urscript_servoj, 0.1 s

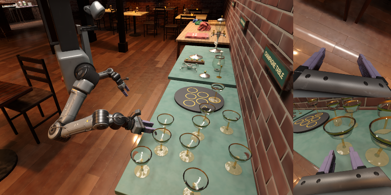R joints -47 21 81 129 -60 -5 -115, 265 -610 804, 87 -19 -44, -22 -98 0, 42. L joints -1 26 0 104 -66 -50 -136, 469 254 531, 42 -25 -87, -54 -84 -2, 94. Torso joints 171. Base. Camera -104 -1234 1450, 40 75 -53, 88 -48 -1
servoj([-0.8263, 0.3598, 1.4085, 2.2585, -1.0394, -0.0887, -2.0056]) # right
rq_move(141) # right
servoj([-0.0122, 0.4463, -0.0072, 1.8143, -1.1533, -0.8643, -2.3667]) # left
rq_move(0) # left
set_torso([0.171])
set_base([0.000, 0.000, 0.0000])

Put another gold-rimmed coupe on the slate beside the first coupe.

servoj([-0.8292, 0.3769, 1.4177, 2.2415, -1.0407, -0.0849, -1.9995]) # right
servoj([-0.0115, 0.4466, -0.0076, 1.8127, -1.1525, -0.8643, -2.3677]) # left
set_base([0.000, 0.000, -0.0001])
